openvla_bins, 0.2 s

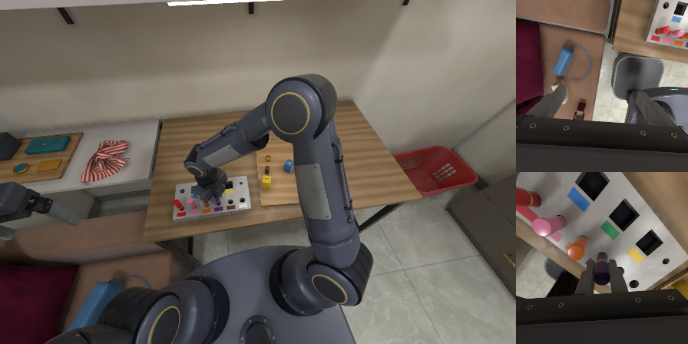R -152 95 695, 1 57 82, 55 -69 47, 20. L -444 111 388, 0 57 82, 97 -20 14, 110. Camera 705, 0 -56 -83

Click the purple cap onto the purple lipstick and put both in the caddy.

128 131 133 128 128 128 0 128 128 128 128 128 128 255
